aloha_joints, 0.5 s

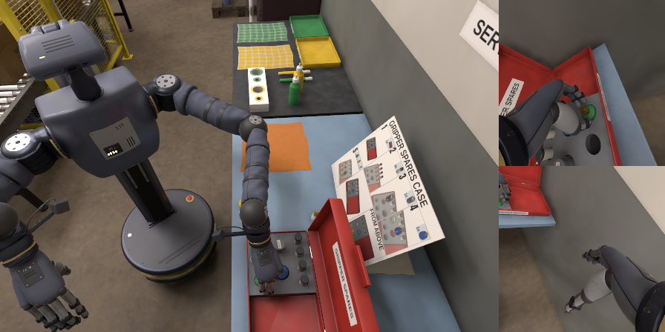R joints 83 57 -54 117 69 -97 51, 515 -250 239, 0 0 -100, 100 0 0, 96, tips 15 -12 123, 21 106 124, 4 106 125, -13 107 122, -28 104 102. L joints 79 30 -80 72 64 -57 26, 701 135 52, 0 0 -100, -94 34 0, 30, tips 15 -24 125, 24 -69 125, 6 -69 125, -10 -41 62, -22 -40 56. Torso joints 616. Base. Camera 897 -18 880, -52 35 -78, 60 80 -4
[1.378, 0.522, -1.394, 1.255, 1.123, -0.999, 0.446, 0.31, 0.015, -0.024, 0.125, 0.024, -0.069, 0.125, 0.006, -0.069, 0.125, -0.010, -0.041, 0.062, -0.022, -0.040, 0.056, 1.448, 0.999, -0.948, 2.042, 1.200, -1.693, 0.893, 1.00, 0.015, -0.012, 0.123, 0.021, 0.106, 0.124, 0.004, 0.106, 0.125, -0.013, 0.107, 0.122, -0.028, 0.104, 0.102, 0.616, 0.000, 0.000, 0.000]

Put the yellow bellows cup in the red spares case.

[1.420, 0.531, -1.409, 1.270, 1.153, -1.020, 0.451, 0.33, 0.015, -0.023, 0.125, 0.024, -0.070, 0.125, 0.007, -0.070, 0.125, -0.010, -0.040, 0.066, -0.022, -0.040, 0.058, 1.449, 1.000, -0.947, 2.043, 1.201, -1.693, 0.894, 1.00, 0.015, -0.012, 0.123, 0.021, 0.106, 0.124, 0.004, 0.106, 0.125, -0.013, 0.107, 0.122, -0.028, 0.104, 0.102, 0.616, 0.000, 0.000, 0.000]
